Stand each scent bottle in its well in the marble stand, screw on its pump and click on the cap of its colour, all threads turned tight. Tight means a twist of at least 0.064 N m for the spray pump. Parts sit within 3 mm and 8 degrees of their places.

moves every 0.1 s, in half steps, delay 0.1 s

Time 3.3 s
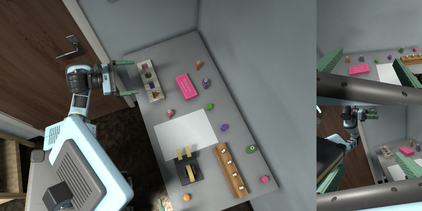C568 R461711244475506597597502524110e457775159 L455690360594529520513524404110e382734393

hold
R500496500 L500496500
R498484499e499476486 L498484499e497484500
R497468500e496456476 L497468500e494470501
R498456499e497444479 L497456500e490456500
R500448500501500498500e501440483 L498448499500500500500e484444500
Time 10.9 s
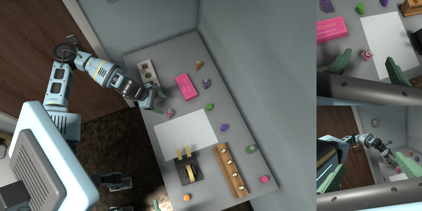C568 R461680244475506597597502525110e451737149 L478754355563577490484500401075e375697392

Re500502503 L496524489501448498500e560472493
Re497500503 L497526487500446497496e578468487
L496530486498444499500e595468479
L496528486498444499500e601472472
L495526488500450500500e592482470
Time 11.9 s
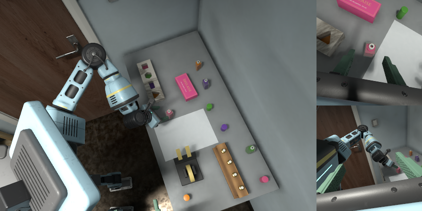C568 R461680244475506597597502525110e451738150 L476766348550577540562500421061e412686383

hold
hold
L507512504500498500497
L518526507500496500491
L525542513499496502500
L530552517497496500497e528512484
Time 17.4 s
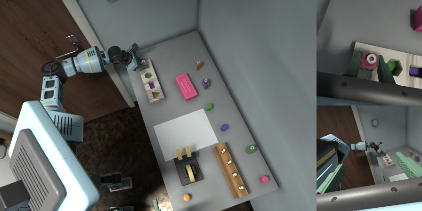C568 R461680244475506597597502525110e451737149 L450778431560577520532500405033e349720386

hold
L500502500498500499500
hold
hold
L501502498500500500510
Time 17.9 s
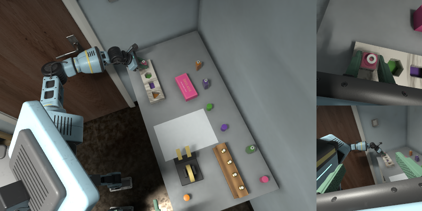C568 R461680244475506597597502525110e451737149 L450779431561577520533499405033e349720386

L501500498500500500509
L500500500
hold
hold
hold
hold
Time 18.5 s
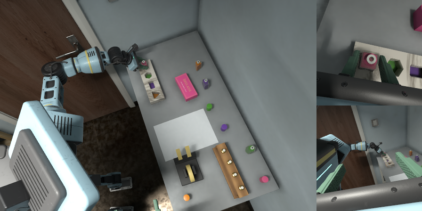C568 R461680244475506597597502525110e451737149 L450779430561577520533499405042e349720386

L500490500
L500478500
L500460500
L500448500
L500444500
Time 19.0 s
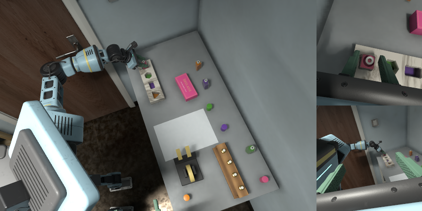C568 R461680244475506597597502525110e451737149 L450774430561577520532499405042e348720385

L500446500e496488502
L502460501
L503474500
hold
L500498500
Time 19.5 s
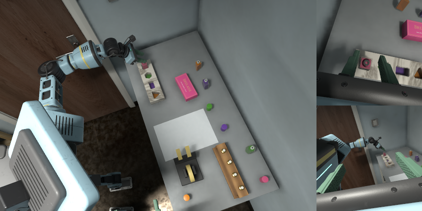C568 R461680244475506597597502525110e451737149 L450761430561577520532499405042e347718386

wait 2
B503499497
B513494490
B527488480
B540483471
B548479464
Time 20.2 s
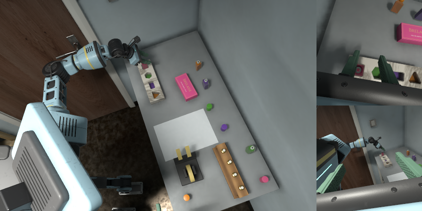C568 R465680240478507597598501522110e454737145 L460761426562576518529499404042e357718384

B552477461
B551478462
B545480466
B535485473
L495498501 B522490482
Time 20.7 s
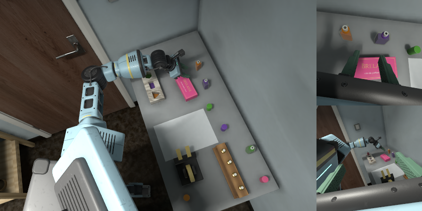C568 R491680217491506599600502509110e466737123 L509761403563577510517499401042e405718374

B509496493
hold
hold
hold
hold
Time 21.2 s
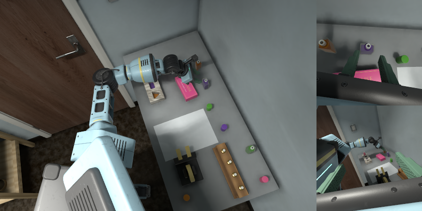C568 R498680209495506600600502505110e468737118 L524761394564577508513499401042e414718371

hold
hold
hold
hold
hold
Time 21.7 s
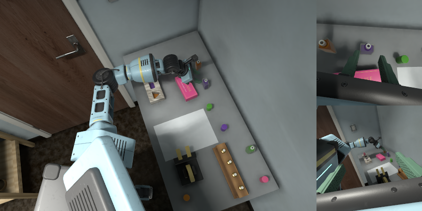C568 R498680209495506600600502505110e468737118 L524761394564577507513499401042e415718371

E508500
E531501
E559502
E577503
E573503
E549502
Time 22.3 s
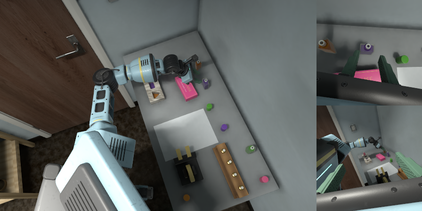C568 R498680209495506600600502505110e468737118 L524761394564577507513499401042e415718371

hold
hold
hold
hold
hold
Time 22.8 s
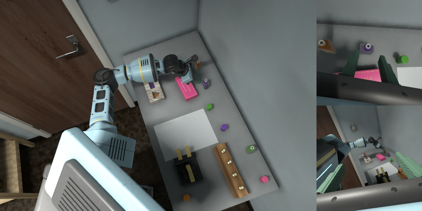C568 R498680209495506600600502505110e468737118 L524761394564577507513499401042e415718371

hold
L505498488
L513494473
L525490452500498500500
L536488432500498500503
L546484410502498499500
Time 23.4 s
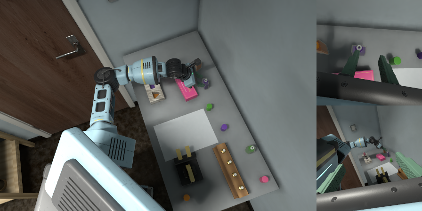C568 R498680209495506600600502505110e468737118 L527760388564577508513499401042e416717371

L553486396502498499504
L556488391500498500500
L558494389500496500507
L558500389
L556504391499498498505
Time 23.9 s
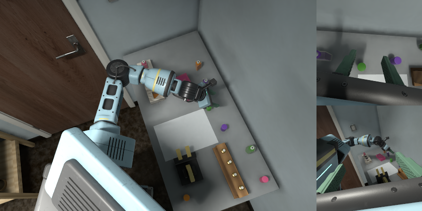C568 R498680209495506600600502505110e468737118 L544757357563577510516500401056e433706373

L554508392499498498500e617420473
Re501502502 L556512391500496500503e622436455
L556518391
L556522391499498498500
L551526397499498498500
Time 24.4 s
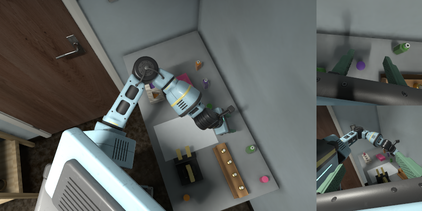C568 R498680209495506600600502505110e469737119 L558760329563576512518500402064e465687363

L549524404500498500500
L541522419500498500500
L531520438
L521514460
L513508475
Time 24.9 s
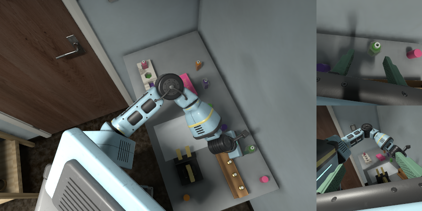C568 R498680209495506600600502505110e469738119 L571767304563576513520500402064e488685344

hold
hold
L500498500
hold
L502502499502500499497
L508510501
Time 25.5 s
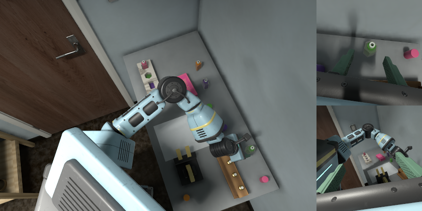C568 R498680209495506600600502505110e469738119 L572767302563576512520500402064e490686341

L517520501500500500495
L528536499500502500500
L537548503500502500496
L538548504
L532542504
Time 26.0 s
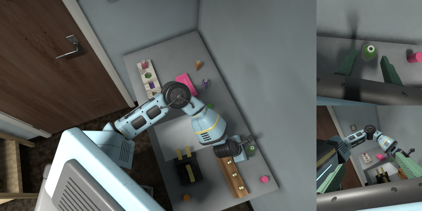C568 R498680209495506600600502505110e469738119 L578775302564576512519500402052e494690337

L521528503
L511516504499500498474
L504506502
hold
hold
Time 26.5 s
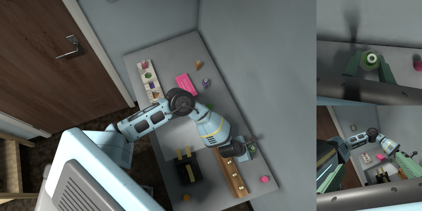C568 R498680209495506600600502505110e469738119 L583781303564576512519499402035e497695333

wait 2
L498490501
L494476505
L480460520500496500500
L459450538500494500500
L436450558500490500500
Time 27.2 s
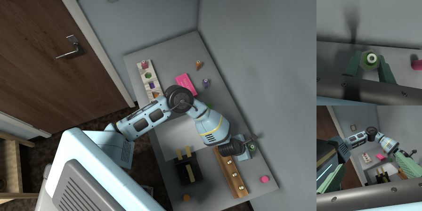C568 R498680209495506600600502505110e469738119 L581777305564576513520500402035e495692336

L420458572500488500500
L411468580500486500500
L408478580500486500500
L405488583501486502500
L405496585501484502500
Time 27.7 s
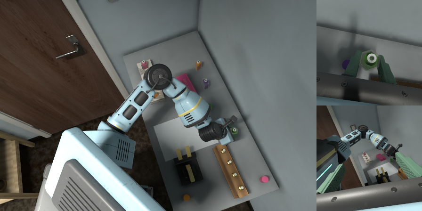C568 R498680209495506600600502505110e469738119 L562767322563576519529499404035e474687357

L405498585500484500500
L403500584500486500500
L403500584500486500500
L406500584500484500500e350584519
L406502584500484500500e354574500
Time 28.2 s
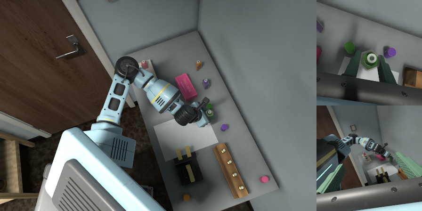C568 R498680209495506600600502505110e469738119 L533766347559576528543500410035e438702373

L405502585501486502500e362558485
L403502584501486502500e366546473
L405502585500484500500e379534464
L405502585500484500500e388520459
L405502585500486500500e400504457
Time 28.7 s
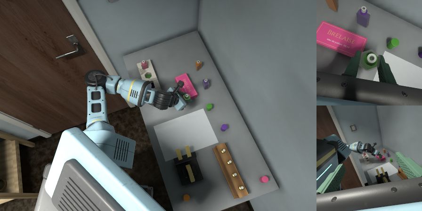C568 R498680209495506600600502505110e469738119 L508766368555576535554500416035e401718368

L405502585503486500500e410512451
L406502584503484500500e422524446
L405504583500484500500
L406506581500486500500
L412510579500486500500e456512459
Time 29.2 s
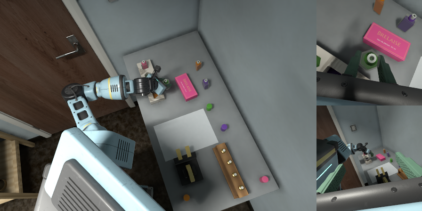C568 R498680209495506600600502505110e468737119 L482767392549576543566500424035e377721354

L418512574500488500500e469518464
L427512563500488500500
L440510552500490500500
L458508537501494502500
L473504524501496502500
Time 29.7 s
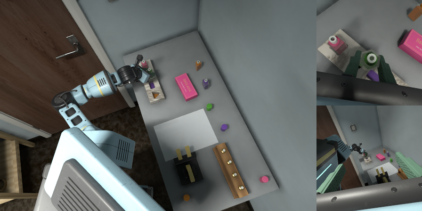C568 R498680209495506600600502505110e468737119 L457770413544576548575500433035e368722346

L486502512
hold
hold
hold
L502500499
L503504497
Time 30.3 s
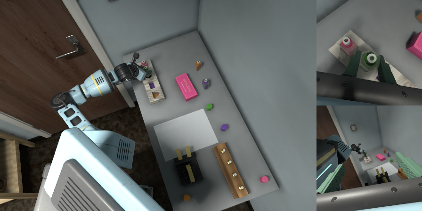C568 R498680209495506600600502505110e468737119 L453771416542576550576501435035e367722345

L503506497499500498500
L502508496500498497500
L500510497
L502510499
L502510499
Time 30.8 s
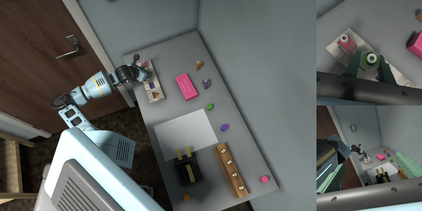C568 R498680209495506600600502505110e468737119 L454773416543575550576500435035e367724344

L500510500
L500512500
L500512500
L502512499
L502510499
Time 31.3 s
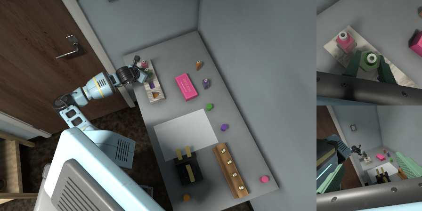C568 R498680209495506600600502505110e468737119 L454776416542575550576500435035e368725344

L502510499
L502510499
L502510499
L500508497
hold
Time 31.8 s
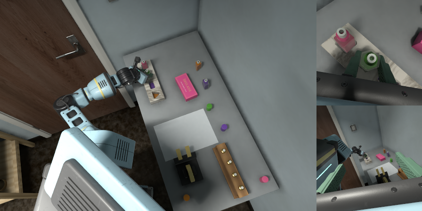C568 R498680209495506600600502505110e468737119 L454779416542575550576500435035e368727344

L502502499
hold
hold
L502502499499500498510
L502500499
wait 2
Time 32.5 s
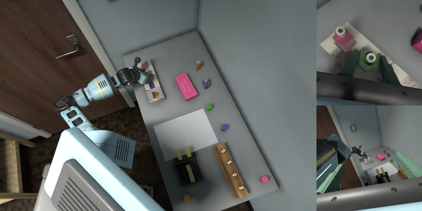C568 R498680209495506600600502505110e468737119 L454780415543575550576499435045e368727344

hold
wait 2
L500490500
L500478500
L502460499500502503500e495472510
L509448498e495466512
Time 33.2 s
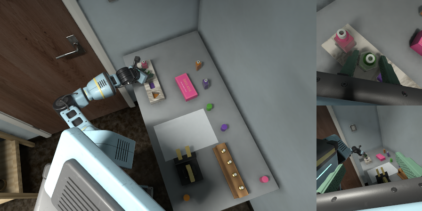C568 R498680209495506600600502505110e468737119 L454777415543575550576499435045e368726344

L529446491500508500500e505480515
L551452485500514500504e521506519
L579470479498522501500e540510534
L603486472498528501510
L614498467500532500500
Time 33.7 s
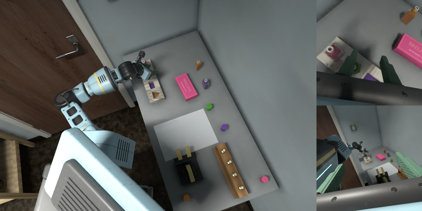C568 R498680209495506600600502505110e468738119 L465764412547576545569500427049e372723350

L622504463500534500510
L623506462498534501500
L622506463500534503505e587478552
L619508463501534502500e590474546
L615510464500534500500e592474539
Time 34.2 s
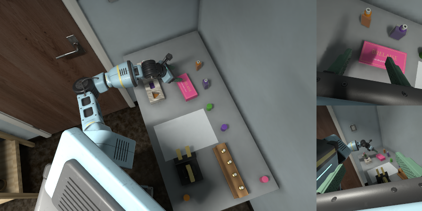C568 R498680209495506600600502505110e468737119 L499765403558577527543500410074e393720364

L597510469498528501500
L577508476498522501500
L551508485500516500500
L529506491500510500500
L512502495
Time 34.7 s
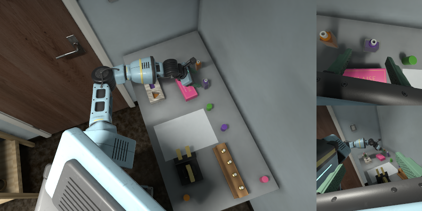C568 R498680209495506600600502505110e469738119 L523767395562577513519500402074e414714371

hold
L500500500
hold
L501502502500498500497
L508510501502494499500
L516520500500490497494
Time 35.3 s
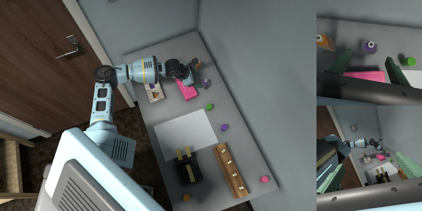C568 R498680209495506600600502505110e469738119 L525768395562577512518500402071e416714372

L528534502500486497500
L536546505499486498497
L535548507500492500500
L529542509500496500500
L519528507
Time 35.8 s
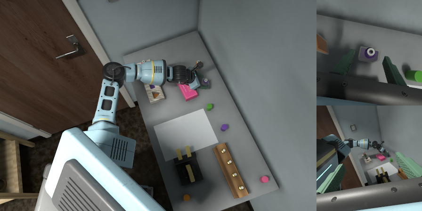C568 R498680209495506600600502505110e469738119 L532776395562576518528500404062e427710373

L511516504500500500474
hold
hold
hold
hold
hold
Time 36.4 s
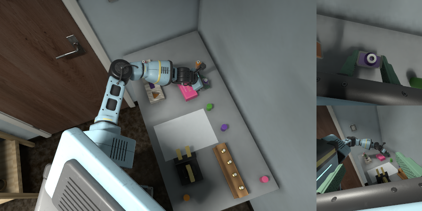C568 R498680209495506600600502505110e469738119 L536782397562576518529500404046e434706373

L497488500
L490472501
L472450501e441530499
L448438501e415538494
L418444503502498499500e398544486
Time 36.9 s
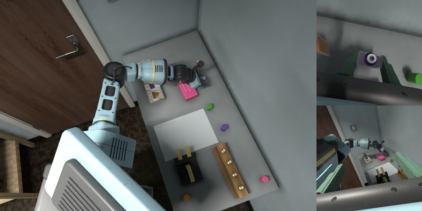C568 R498680209495506600600502505110e468737119 L531774397562576518529500404046e427710373

L395460504e386546475
L383478506500498500500e383536466
L376494504498498501500e388524459
L375500502e391518451
L375502502e398508446
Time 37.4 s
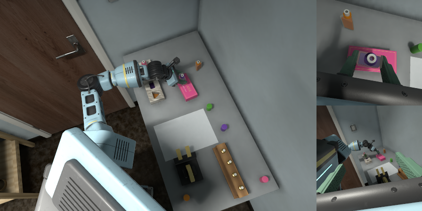C568 R498680209495506600600502505110e469738119 L500767398561576520531500405046e396720365

L375508502499498498500e399500439
L378510503
L391514502498498501500
L406518502
L435516504
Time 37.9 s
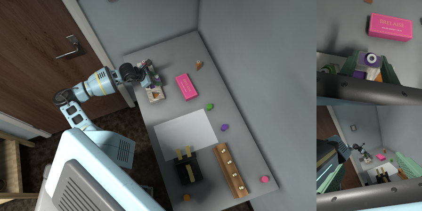C568 R498680209495506600600502505110e469738119 L468769399561577521532500405046e370721349

L460512503
L483506502
hold
L502500499
hold
hold
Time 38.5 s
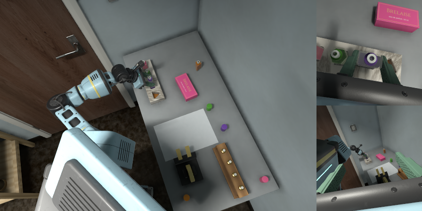C568 R498680209495506600600502505110e469738119 L460771399561577521532500405046e365721343

L500504500500498500500
L501510502
L501512502
L500510500502500499500
L500510500
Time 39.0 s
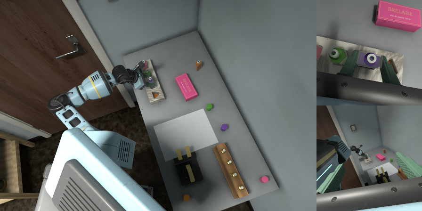C568 R498680209495506600600502505110e469738119 L460773399560577521533500406046e365722343

L500510500
L500510500
L502512499
L500510500
L500510500
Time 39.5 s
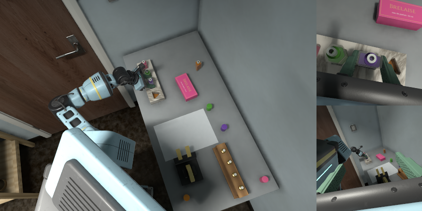C568 R498680209495506600600502505110e469738119 L460777399561576522533501406046e365723342

L500512500
L502512499
L502510499
L502508499499500498500
hold
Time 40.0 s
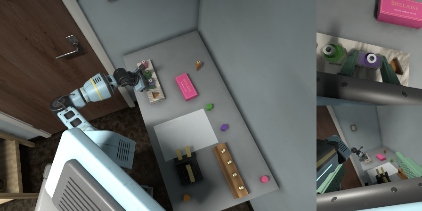C568 R498680209495506600600502505110e469738119 L460779399561576522533501406046e366725342

hold
hold
L502502499500500500510
L502500499500500500509
hold
hold
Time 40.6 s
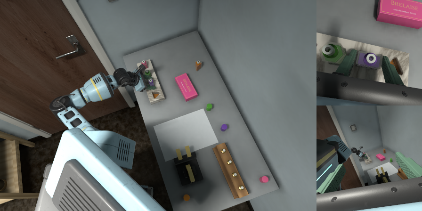C568 R498680209495506600600502505110e469738119 L460779399561576522533500406055e366725342

hold
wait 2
L500488500
L500474500
L501456502
L510444505498498501500e504494507
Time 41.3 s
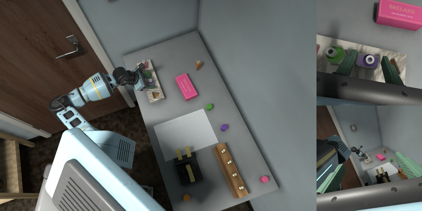C568 R498680209495506600600502505110e469738119 L460776399561576522533500406055e365724342

L532446512500494500500e521510519
L555458521500490500503e537506537
L580478531500484500500
L601494540501480502500
L613504545501480502503
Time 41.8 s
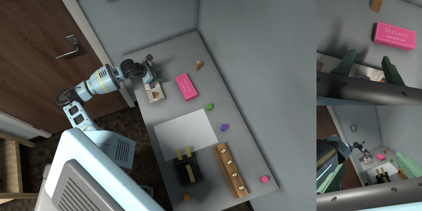C568 R498680209495506600600502505110e469738119 L472765403559576526540500408058e373723350

L616506545500478500505
L615508544500478500500
L612508543503480500500
L601508540503482500500
L583510531500484500500e594468529
